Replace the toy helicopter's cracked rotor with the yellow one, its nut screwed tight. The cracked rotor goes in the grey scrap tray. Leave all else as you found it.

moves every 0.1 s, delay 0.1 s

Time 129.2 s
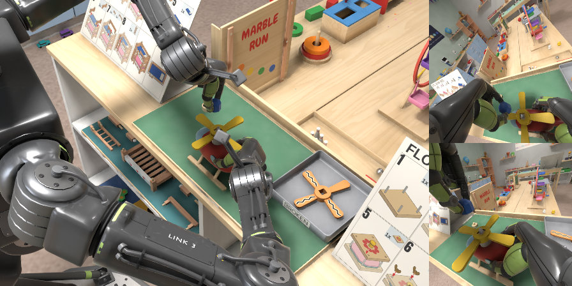C547 R507729455448568552570500571044t517518624i521577625m504577626r487572621l472588610e515672342 L501699464500600502468502405011t514472624i516435626m506455563r490457556l478459551e452636503

Ri499479496l500501500 L502515490e510501485
L500514497499498500500e504501494
L499508501t503484496i502517495e501502499
L499503501t503490498i501511497e500501500
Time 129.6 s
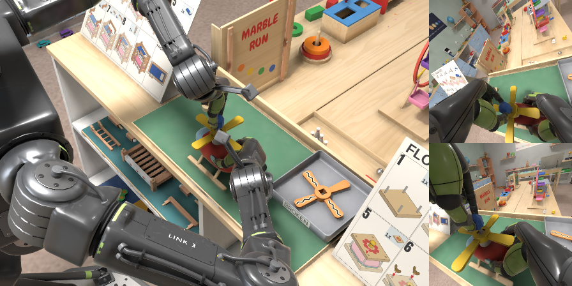C547 R507729455448568552570499571044t517518624i521577625m504576626r487571621l472588610e515672342 L502704462500600500471500404011t514472624i516435626m506455563r490457556l478459551e455637499

Lt502492498i500509497
hold
hold
Rt499534490i499480496m501489497
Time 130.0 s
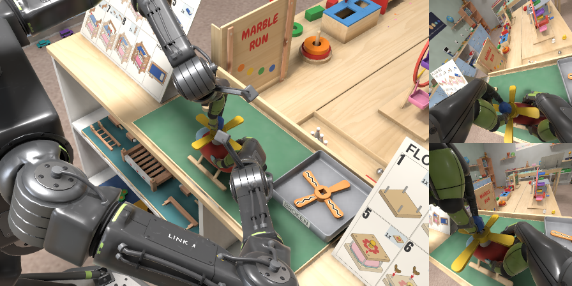C547 R507729455448568552570500571044t517518624i521577626m504576626r487571621l472588610e515672342 L502705462500600500471500404013t515473624i515435625m506455563r490457556l478459551e455636499

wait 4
L499499502
hold
hold
Rt498534490r501497500
hold
hold
L499501501
L499502501500501499500
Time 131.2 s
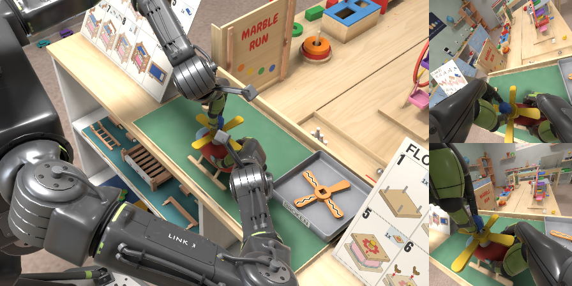C547 R507729455448568552570500571044t517518624i521577626m504576626r488571622l472588610e515672342 L502705463500600500471500404013t515473624i515435625m506455563r490457556l478459551e455637500

L499503501
L499503500
L499503500
L499502501
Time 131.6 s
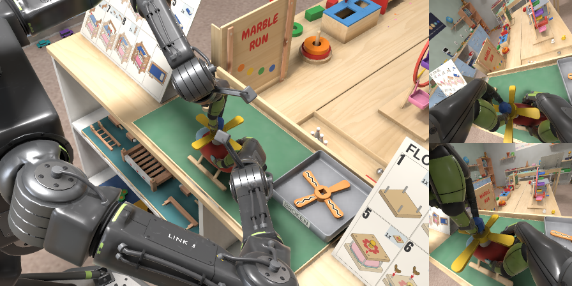C547 R507729455448568552570500571044t517518624i521577626m504576626r488571622l472588610e515672342 L502706463500600500470500405013t515473624i515435625m506455563r490457556l478459551e455637500

Rt497533490r500496499 L499503501t500490498i501510498
L499503501t500491498i501509498
L500502501
Lt501488497i502509498
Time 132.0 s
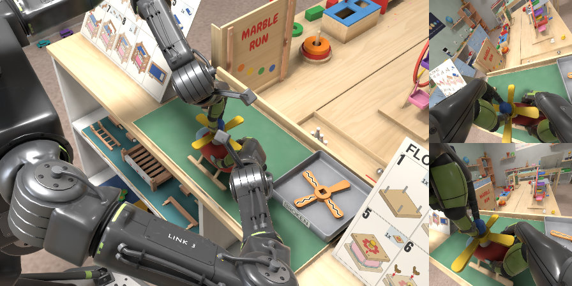C547 R507729455448568552570500571044t516518624i521577626m504576626r488571621l472588610e515672342 L502707463501600500470500405013t515473624i515436625m506455563r490457556l478459551e455638500

Lt501486496i502511497
Lt502484496i502513496
Lt502482495i502515495
Lt502481495i503517495
L499500501500501500500t502480494i503517494
L500500501500508500500
L501499501500518500500
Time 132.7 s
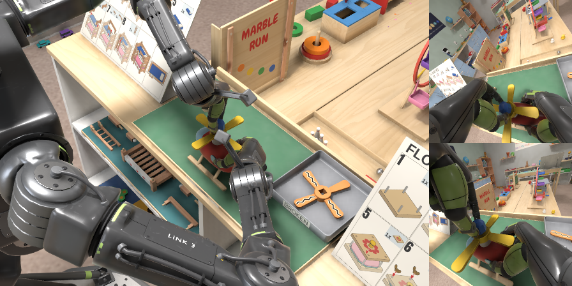C547 R507729455448568552570500571044t516518624i521577626m504576626r488571621l472588610e515672342 L502707462500600500468500405012t514472624i516436625m506455563r490457556l478459551e454638500

Rt496533490 L501499501500535500500e484490521
L501500501499551499500
L501499500499559499500e466491538
L500499500500560499500
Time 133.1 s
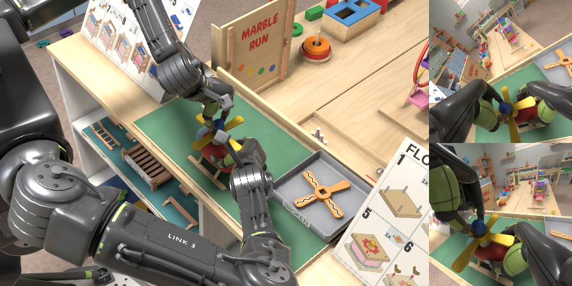C547 R507729455448568552570500571044t516518624i521577626m504576626r487571621l472588610e515672342 L502707463500600500422500438011t514472624i515436625m506455563r490457556l478459551e444634512

L500499499500557499500e466495530
L499499499499553499500
L499499499499544499500e481488511
L499499499499534499500
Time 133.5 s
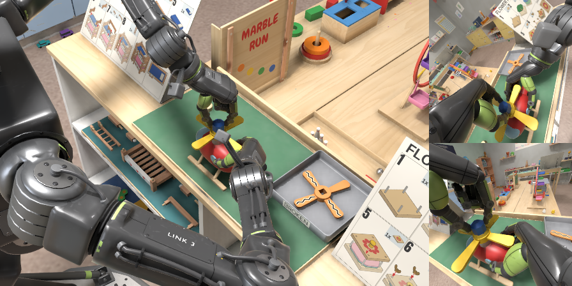C547 R507729455448568552570500571044t516517624i521577626m504576626r487571621l472588610e515672342 L503707463500600500401500514011t514472624i515436625m506455563r490457556l478459551e433631522

L499499499500528500500
L499499499500527500500t503483495i503518495
L499499499500527499500t503484496i503517495
L499499499499527499500i503518495e497527509
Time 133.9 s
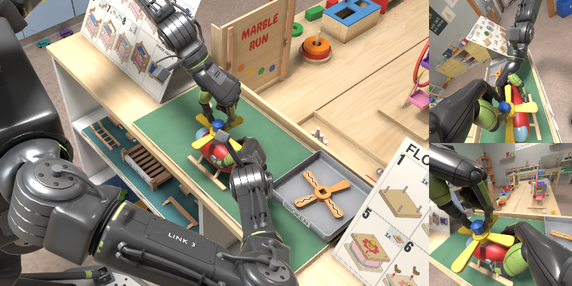C547 R507729455448568552570500571044t516517624i521577626m504576625r487571621l472588610e515672342 L503707462500600501416500554011t514471624i515435626m506455563r490457556l478459551e431628522

L499499499499527500500t502488497i501513496e496542512
L498499499499528500500t503485496i502515496e499548508
L497499499500530500500t503483495i503517495e504545502
L497499499500538500500t503481494i503519494e512549492
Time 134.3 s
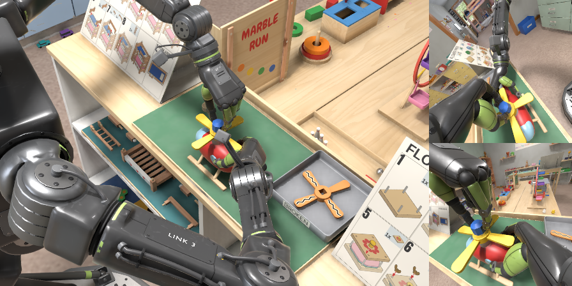C547 R507729455448568552570500571044t516517624i521577626m504576625r487571621l472588610e515672342 L503707462500600500443500582012t515472624i515435626m506455563r490457556l478459551e431647525

L497500499501548500500e523542481
L497500499500555500500i503520493
Rt495534490m501489497 L497499499500558500500
L496499500500542500500
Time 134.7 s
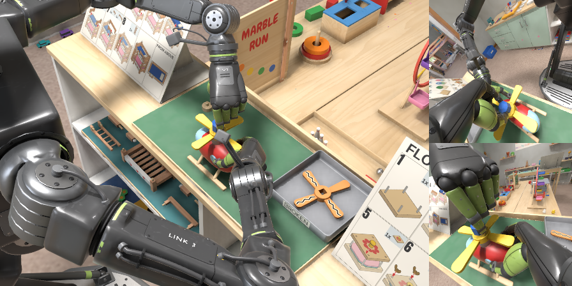C547 R507729455448568552570500571044t516517624i521577626m504576625r487571621l472588610e515672342 L503707462501600499522500598011t514471624i515435626m506455563r490457556l478459551e443659514

L496499500501519500500
hold
hold
L499499501500500500500
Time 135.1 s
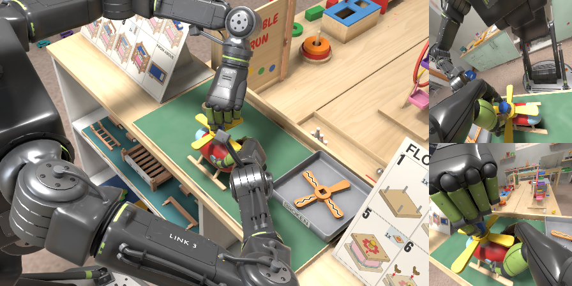C547 R507729455448568552570500571044t516517624i521577626m504576625r488571621l472588610e515672342 L502707462501600499537500593011t514472624i515436626m506455563r490457556l478459551e446659511

hold
hold
hold
hold
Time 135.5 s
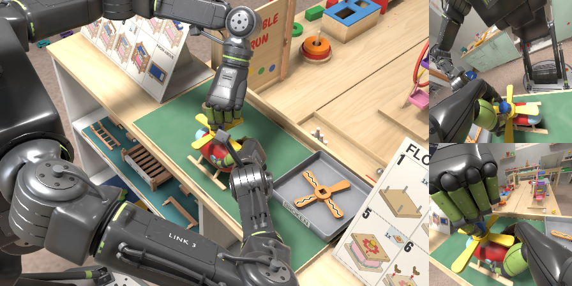C547 R507729455448568552570500571044t516517624i521577626m504576626r488571621l472588610e515672342 L503707462501600498538501593011t515472624i515436626m506455563r490457556l478459551e446659511

L499499500500500500500
hold
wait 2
L497499501502500500500t502488497i502511497
L496499501503496501500t500498500i500502500
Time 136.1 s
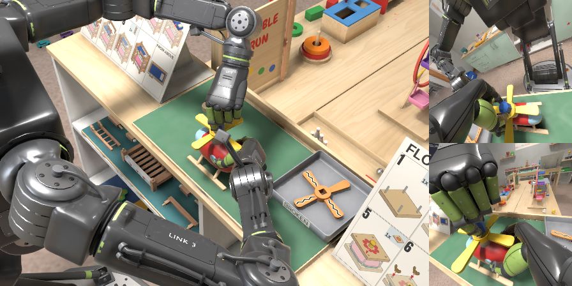C547 R507729455447568552570500571044t516517624i521577626m504576626r488571621l472588610e515672342 L503707462501600498538501593012t514473624i515436626m506455563r490457556l478459551e446659511

L497499501502475501500t500502500i500498500
L498499502501454501500t501503500i500496500
L498499503501445501500t502503500i500496500e463493533
L500499502500445500500i500497500e468477528
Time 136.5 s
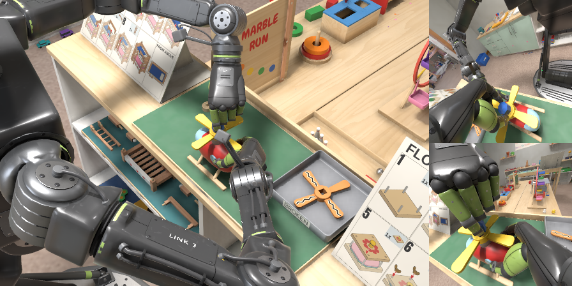C547 R507729455448568552570500571044t516518624i521577626m504576626r487571621l472588610e515672342 L502707462500600500475500597018t515476624i515432626m506455563r490457556l478459551e436659521

L501499500500452499500t500501500e478463519
L500498500500461499500i500498500m500500502r500501501l500501501e488458509
L499498501500466500500m500501506r500500503l501502503
R499505499500500499500 L499499501499468500500i500499500r500501505l501502505e495471501
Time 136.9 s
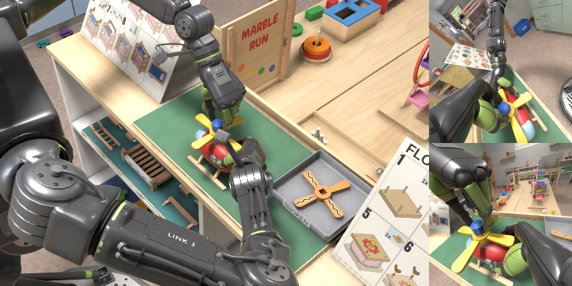C547 R507729455448568552570500571044t516518624i521577626m504576626r487571621l472588610e515672342 L502707462500600501430500572019t515477624i515430626m506456565r490457557l478460552e429643526

L499500501500469500500m500500506r501503505
L499499500500470500500m500500505r500502505
L499499500500470500500m500500505r500501504l500500502
L499499500500467500500e509501494
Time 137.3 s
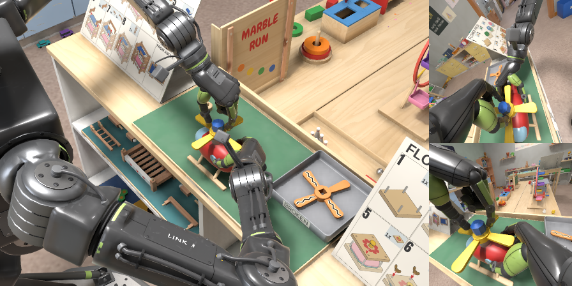C547 R507729455448568552570500571044t516518624i521577626m504576626r487571621l472588610e515672342 L502707462500600500406500534019t515477624i515429626m507456572r490460563l479461556e430638525

L500500500500461500500r500500502l500500502
L500500500500455500500r500500502
L499499500500449500500l501500502e531503476
L499499500501444500500
